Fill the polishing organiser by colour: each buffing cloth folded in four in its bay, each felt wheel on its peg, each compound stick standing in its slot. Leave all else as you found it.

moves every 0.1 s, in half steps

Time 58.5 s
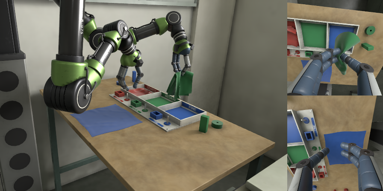C521 R489577492500600500419500441028t500477645i512522646m488522647e451556407 L546570528500600500559500420000t500518643i512505644m488504644e453535527

hold
hold
hold
hold
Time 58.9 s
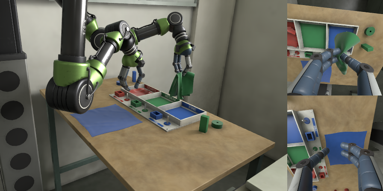C521 R491577492499600500419500441028t500477645i512522646m488522647e451556407 L547570528500600500559500420000t500518643i512505644m488504644e454535527

hold
hold
hold
hold
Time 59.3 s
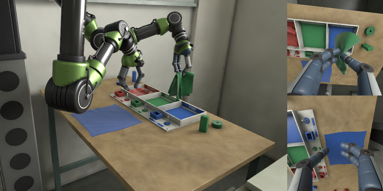C521 R490577492500600500419500441028t500477645i512522646m488522647e451556407 L547570528500600500559500420000t500518643i512505644m488504644e454535527

hold
hold
hold
hold
hold
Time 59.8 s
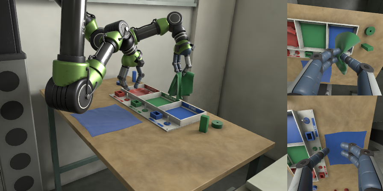C521 R490577492500600500419500441028t500477645i512522646m488522647e451556407 L546570528500600500559500420000t500518643i512505644m488504644e453535527

hold
hold
hold
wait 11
L496518501
